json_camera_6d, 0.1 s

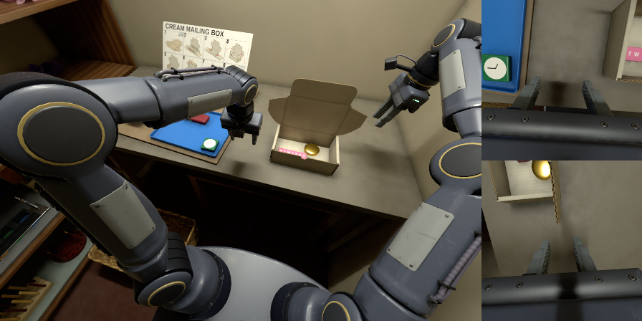R 432 -130 579, -18 57 80, 29 -75 60, 34. L 9 -73 611, 7 40 91, 96 23 -17, 63. Base. Head 16 52. Camera 546, 0 -61 -79
{"right": {"position": [0.432, -0.130, 0.579], "rotation": [-0.941, -0.338, 0.027, 0.287, -0.750, 0.596], "gripper": 0.034}, "left": {"position": [0.009, -0.073, 0.611], "rotation": [0.277, -0.886, 0.371, 0.958, 0.227, -0.174], "gripper": 0.063}, "base": [0.000, 0.000, 0.000], "head": [0.279, 0.907]}

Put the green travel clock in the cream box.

{"right": {"position": [0.432, -0.130, 0.579], "rotation": [-0.941, -0.337, 0.028, 0.287, -0.750, 0.595], "gripper": 0.034}, "left": {"position": [-0.052, -0.080, 0.620], "rotation": [0.271, -0.883, 0.382, 0.961, 0.224, -0.164], "gripper": 0.063}, "base": [0.000, 0.000, 0.000], "head": [0.278, 0.907]}
